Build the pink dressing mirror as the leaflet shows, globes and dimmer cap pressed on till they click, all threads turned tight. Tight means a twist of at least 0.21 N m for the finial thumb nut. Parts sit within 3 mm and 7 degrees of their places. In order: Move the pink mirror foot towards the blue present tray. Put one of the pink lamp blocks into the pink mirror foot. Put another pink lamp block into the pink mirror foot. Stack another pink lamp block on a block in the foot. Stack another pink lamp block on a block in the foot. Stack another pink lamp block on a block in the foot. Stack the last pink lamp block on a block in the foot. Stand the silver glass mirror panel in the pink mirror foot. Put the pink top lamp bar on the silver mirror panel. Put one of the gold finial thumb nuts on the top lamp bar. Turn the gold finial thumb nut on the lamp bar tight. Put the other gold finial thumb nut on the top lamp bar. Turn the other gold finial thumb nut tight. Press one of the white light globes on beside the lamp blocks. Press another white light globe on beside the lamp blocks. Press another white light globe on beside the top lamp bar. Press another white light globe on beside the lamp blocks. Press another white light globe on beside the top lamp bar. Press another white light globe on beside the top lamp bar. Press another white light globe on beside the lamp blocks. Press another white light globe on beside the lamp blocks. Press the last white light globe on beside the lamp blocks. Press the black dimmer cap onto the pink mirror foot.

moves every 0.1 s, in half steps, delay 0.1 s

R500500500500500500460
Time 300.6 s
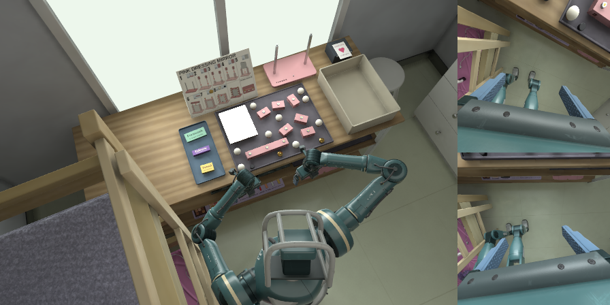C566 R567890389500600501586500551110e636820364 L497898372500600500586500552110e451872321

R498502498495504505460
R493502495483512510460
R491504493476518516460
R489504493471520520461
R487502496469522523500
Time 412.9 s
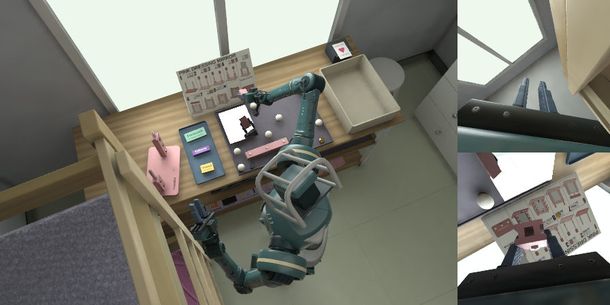C566 R496904515445563554417465457043e571813463 L450807338471432567458446427020e492911277

R423434483540436496500
R426434478548432493500
R427436472555430492500
R433442467561430489500
R438450464566428484500
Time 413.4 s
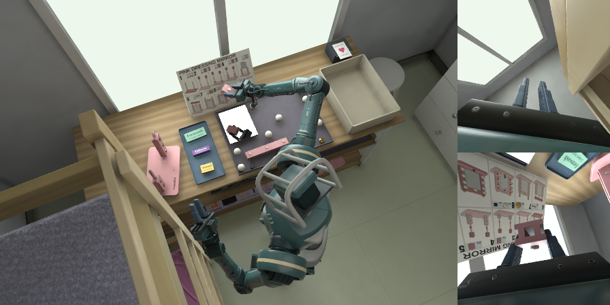C566 R475886510420548535459498409043e578821463 L450807338471432567458446427020e492911277

R442462464570430482500
R447472465572434482500
R451482467572438482500
R449490467574440479500
R445500467576440477500
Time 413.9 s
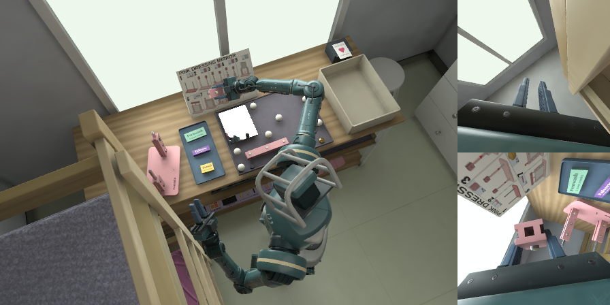C566 R460877500413548512523560423043e576835466 L450807338471432567458446427020e492911277

R439506466576442477500
R429508458574442479500
R422508451572444480500
R417504443566448480500
R416500437558452484500
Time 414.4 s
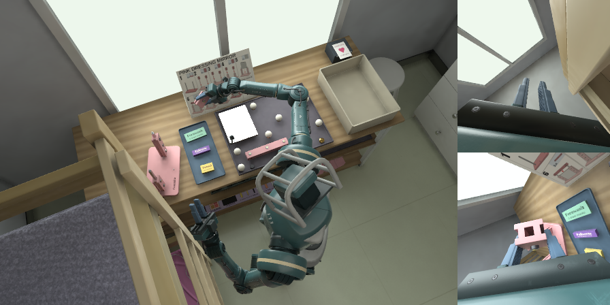C566 R442878489421561504561579501043e558849469 L450807338471432567458446427020e492911277

R421496430551456487500
R425494426545460490500
R430490421541464492500
R434490417537466493500e422498479
R439488414533468493500
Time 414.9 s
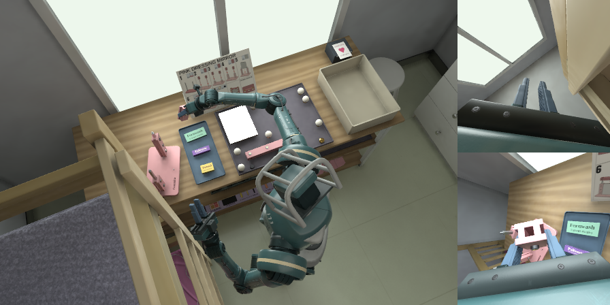C566 R420877470428569504557556560043e534856466 L450807338471432567458447427020e492911277

R443486411530470496500
R448486406528470496500
R452484404528470496500
R456484401526472498500
R462484400524472499500
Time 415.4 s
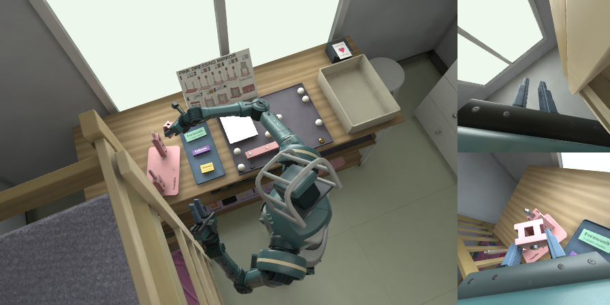C566 R405873445430572504538531587043e514854458 L450807338471432567458447427020e492911277

R467484400522472499500
R471484397520474499500
R475486394520474501500
R479486396520474501500
R485486409516478502500
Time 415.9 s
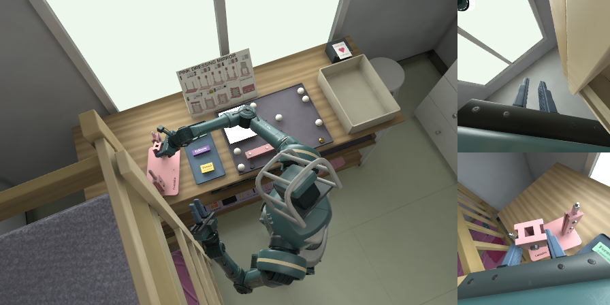C566 R396869417430571502514511598043e500850447 L450807338471432567458447427020e492911277

R490488427512482500500
R494494458508490501500
R498498486502496500500
hold
hold
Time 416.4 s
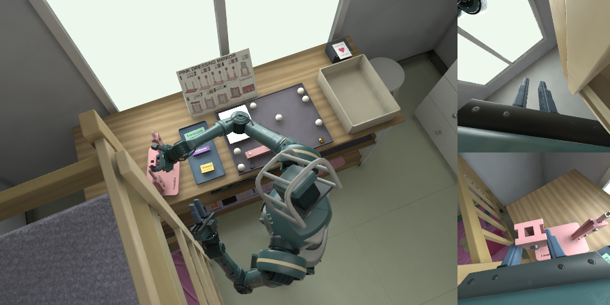C566 R394867401430571500500500600043e493848440 L450807338471432567458447427020e492911277

R474508502
R450516501502500500500
R453522499
R469526498
R486530500
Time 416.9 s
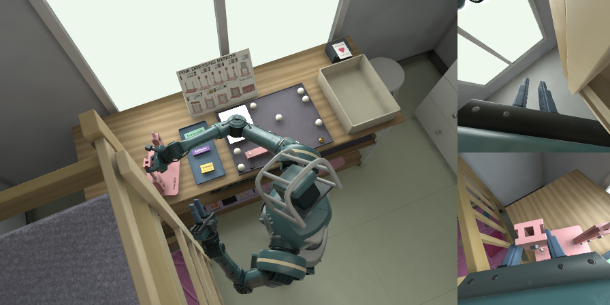C566 R386870401430571500500500600043e489848435 L450807338471432567458447427020e492911277

R496530501
R500530500
R500526500
R502516500
hold
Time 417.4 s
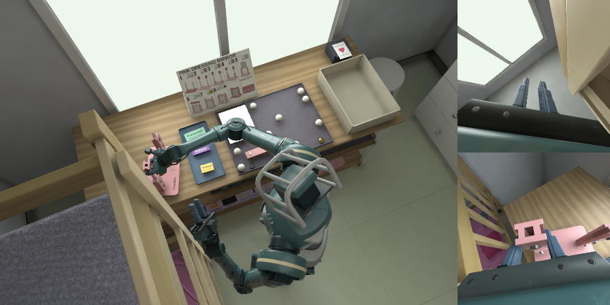C566 R384877401429571500500500600043e489851434 L450807338471432567458447427020e492911277

hold
hold
R502528502
R502556502
R502572502
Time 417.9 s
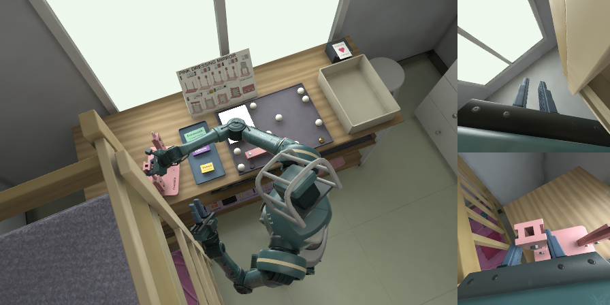C566 R384880401429571500500500600043e489853434 L450807338471432567458447427020e492911277

R504576501
R504570501500502500500
R504560501
R504546501
R504536501
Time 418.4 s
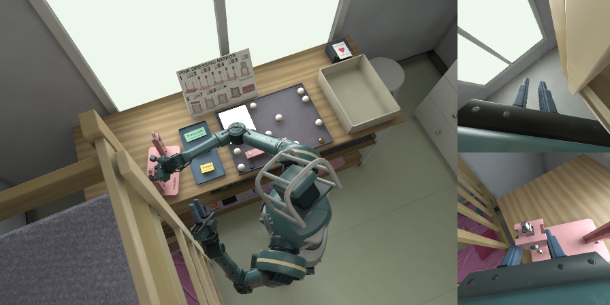C566 R384899401429571500500500600043e491861433 L450807338471432567458447427020e492911277

R504522501
hold
hold
R504502501500500500517
hold
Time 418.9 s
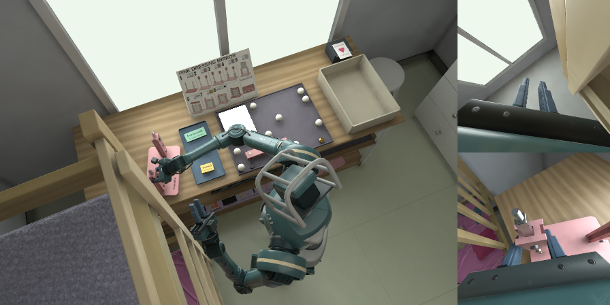C566 R384904401429571500500500600043e491863432 L450807338471432567458447427020e492911277

hold
R500498502
R504498501
R532486499e520506525
R562480497496502499500
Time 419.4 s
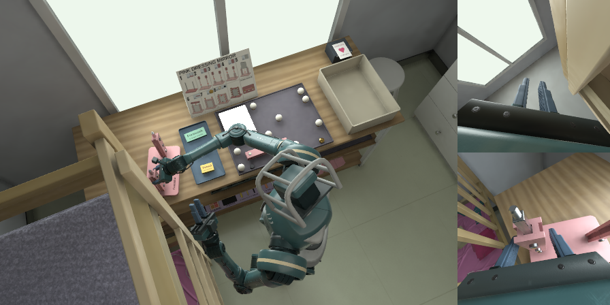C566 R384904402429571500500500600060e491863433 L450807338471432567458447427020e492911277

R574490493479506495500
R572506484458510488500
R563518477443514484500
R555522476435520481500
R551518477428524478500
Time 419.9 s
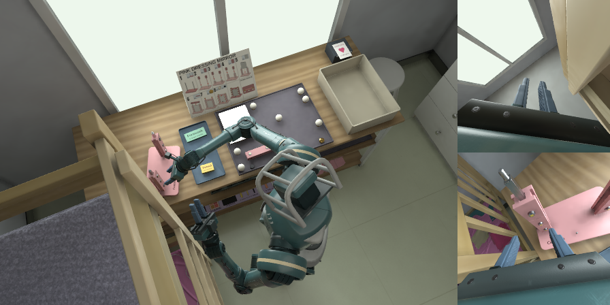C566 R402903398434574485508526596060e503867445 L450807338471432567458446427020e492911277

R551510477424528477500
R550500481421532473500
R549490487419538471500
R546482497417542467500
R541476506414546466500
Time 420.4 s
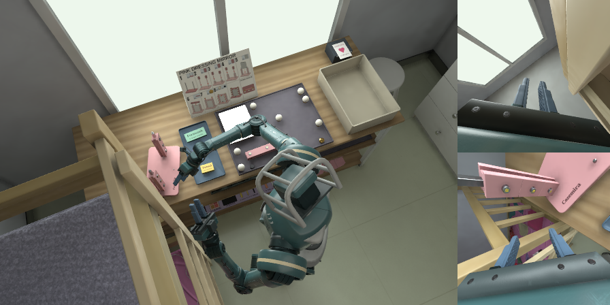C566 R416905393441565452543576549060e517876451 L450807338471432567458446427020e492911277

R533472518416548464500
R528472526418550463500
R524474539420552463500
R521478549422554463500
R519482560424556462500
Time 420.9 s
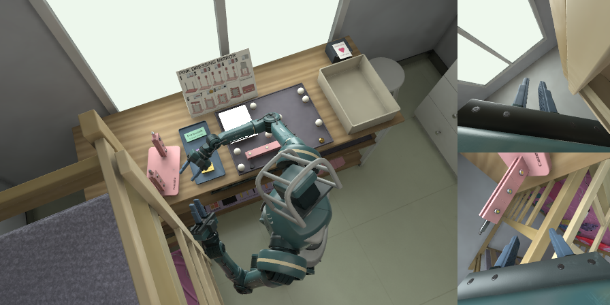C566 R425898399432540439570559461060e534880456 L450807338471432567458446427020e492911277

R518488566424558462500
R518496568430554465500
R520504566439550468500e547478516
R521510564443548470500e547500503
R523514565445548469500e549518493
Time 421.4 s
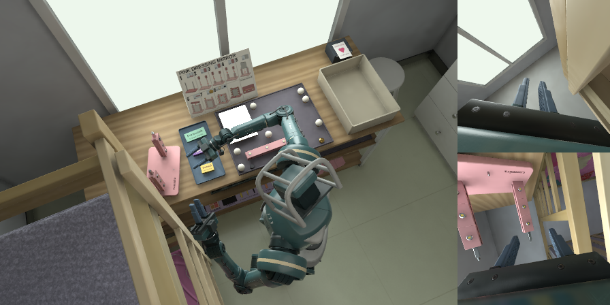C566 R430895416415529456544493410060e549875462 L450807338471432567458446427020e492911277

R528518569447548471500e551526487
R535526574445552469500e555536476
R546534578441558468500e558546465
R555540577441562468500e557550458
R561546574445562467500e550548454
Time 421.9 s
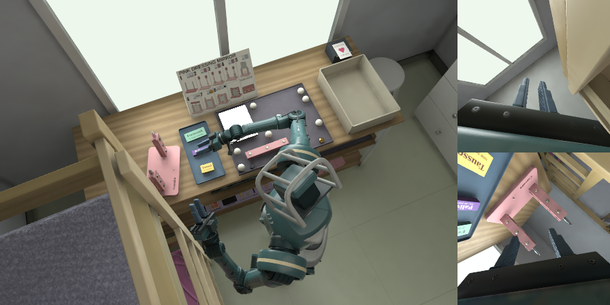C566 R440901436409538482492441420060e564883457 L450807338471432567458446427020e492911277

R568548567449562467500e544542455
R573548558451560469500
R580548549453558470500
R585546540457558470500
R587544532460558471500
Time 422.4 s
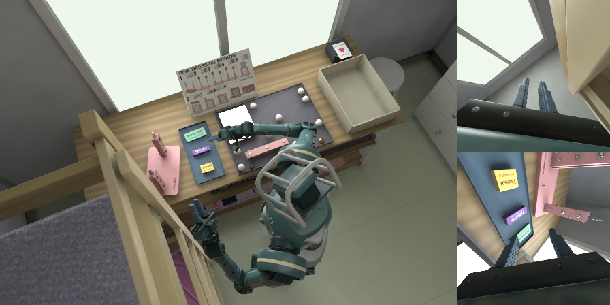C566 R459913453421561507440425474060e577893446 L450807338471432567458446427020e492911277

R590544523462556471500
R595542515464556471500e528510472
R596536508465554471500
R599532502467554470500
R600528494467554470500
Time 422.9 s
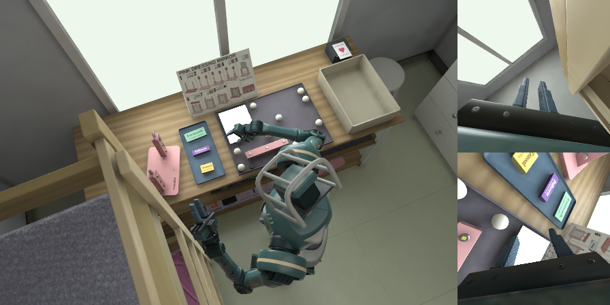C566 R484924460447583518425445536060e585897437 L450807338471432567458446427020e492911277

R601524486469552470500
R600520478471550470500e521502479
R597514470471550470500e529484494
R596508464473550469500e535472503
R588504465478544471500e536464511
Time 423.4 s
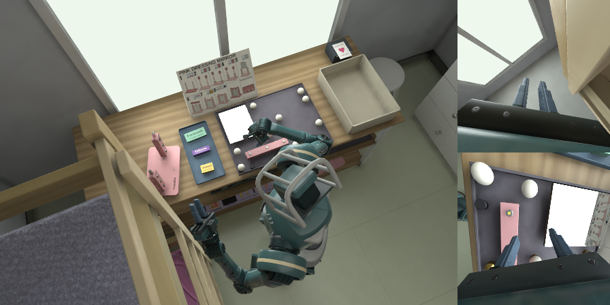C566 R512930457480597512444479580060e593897431 L450807338471432567458447427020e492911277

R572500465480536475500e530466512
R545498475486524484500e515482504
R517500490
hold
R500502498498498498500
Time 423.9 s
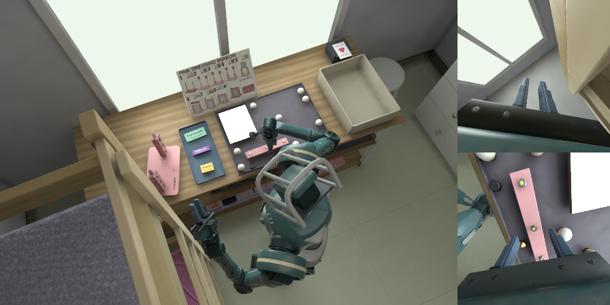C566 R528930451499600501468499595060e600890432 L450807338471432567458447427020e492911277

R500500498
hold
R500514500
R500532502
R501540504
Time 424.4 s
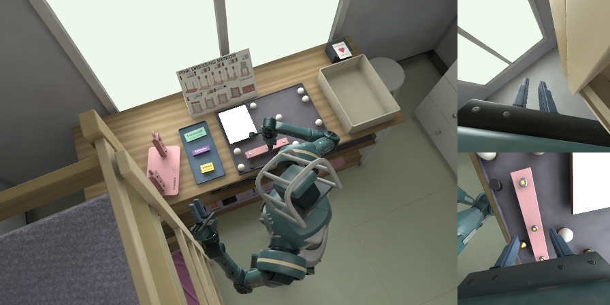C566 R528930451500600500467500594060e599891432 L450807338471432567458447427020e492911277

R500538502
R500534500
R500532500500500500460
R500524500500500500460
R500512500500500500460
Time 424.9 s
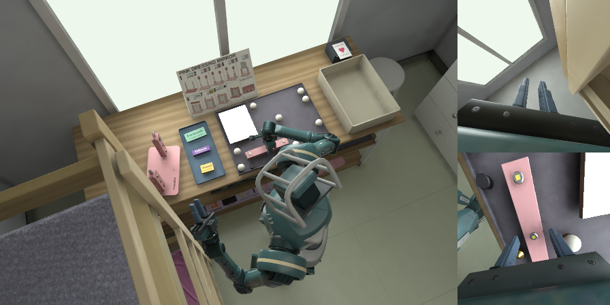C566 R528941451500600500467500594060e600892429 L450807338471432567458447427020e492911277

R500504500500500500460
R500500500500500500460
R500500500500500500490
R500500500500500500490
R500500500500500500490
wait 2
R500470500
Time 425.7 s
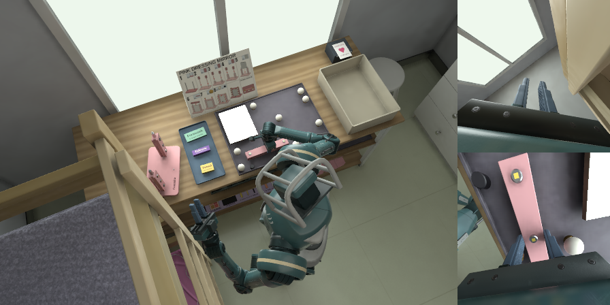C566 R528943451500600500467500594039e600892429 L450807338471432567458447427020e492911277

R502438502
R510422511500492500500
R523422523500482500500e518460528
R544442542500468500500e535448517
R563468558500454500500
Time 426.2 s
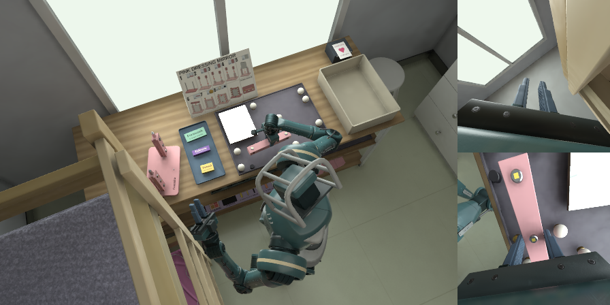C566 R532926455500600500458500591039e601887433 L450807338471432567458447427020e492911277

R570490565500448500500
R572504564500448500500
R570516565500448500500
R568522565502450500500e513498480
R558526554502458500500e501518478
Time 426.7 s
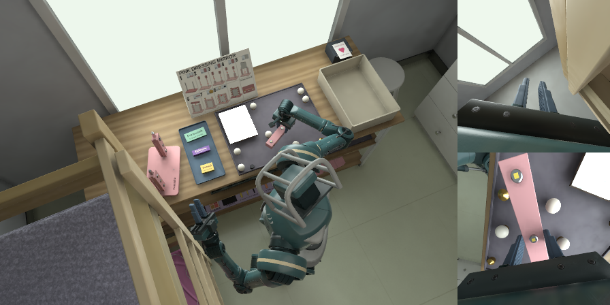C566 R551926472500600499421500561039e612877430 L450807338471432567458446427020e491911277

R546524540502466500500e502510486
R525514523502480500500
hold
hold
hold
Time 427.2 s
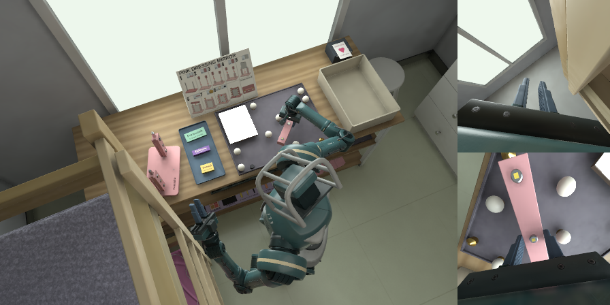C566 R559930480500600500410500544039e613879427 L450807338471432567458446427020e492911277

hold
R500524500
R500546500e488526490
R500548500e482538484
R500538500e486528488
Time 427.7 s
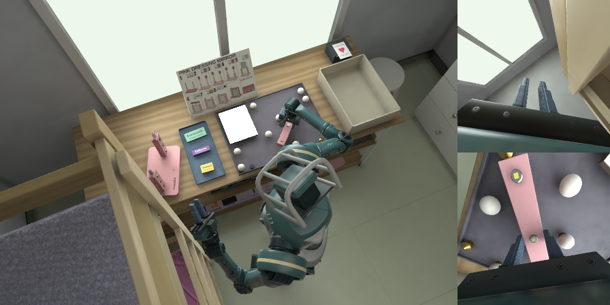C566 R559937480500600500410500544039e612881426 L450807338471432567458446427020e492911277

R500530500
R500524500
R500514500
hold
hold
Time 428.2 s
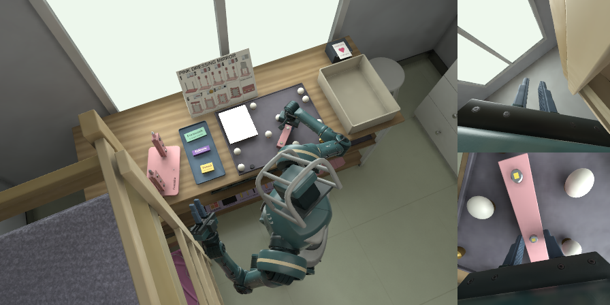C566 R559943480500600500410500544039e609885424 L450807338471432567458447427020e492911277

R500504500498500500517
hold
hold
hold
R500492498
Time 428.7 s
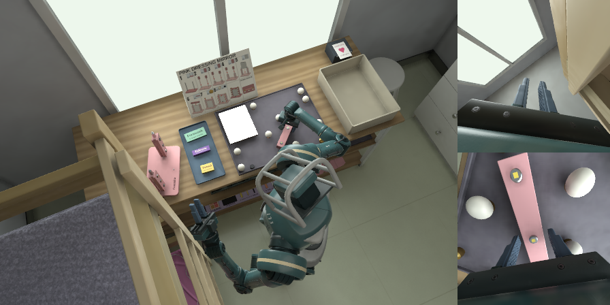C566 R559943480500600499410500544056e609886424 L450807338471432567458446427020e492911277

R500464498
R493436497498496500524
R463436481489478508500
R432452461478458515500
R420472447471448520500
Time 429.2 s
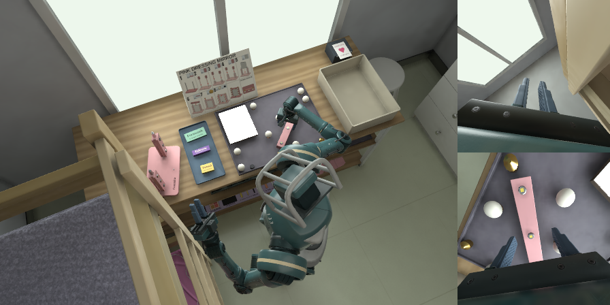C566 R553931477496600494406499533076e610883427 L450807338471432567458447427020e492911277

R421484441469446521500
R426486436467448523500
R434482433467450523500e477488540
R444480431467456523500e481484535
R454476430467460521500e480482533
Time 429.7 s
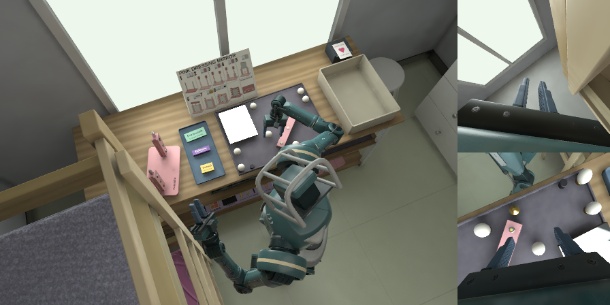C566 R533926459488591461403482487080e603882438 L450807338471432567458447427020e492911277

R458472431467462521500e480482531
R464470432465466521500e480490527
R468468434465470521500e482486527
R471464436465472521500e481488523
R473460437465474521500e480492519
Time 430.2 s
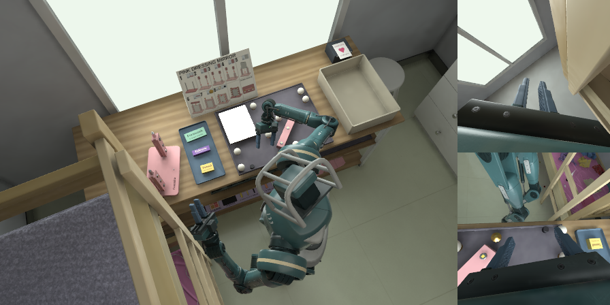C566 R523918441490571430417456467080e597878446 L450807338471432567458446427020e492911277

R475458441465478523500e484490518
R478456447463482523500e484496514
R479452451463486521500e481512507
R477450453463490521500e482522499
R478448457463492521500e481528493
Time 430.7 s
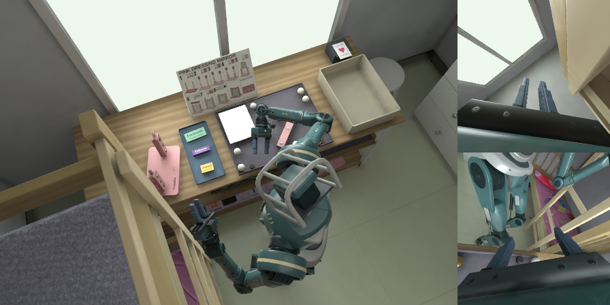C566 R516906425493541409435429473080e592877450 L450807338471432567458447427020e492911277

R477448463465496521500
R475448467464500519500
R472446472464504519500
R469446478465506521500
R467448484464510519500
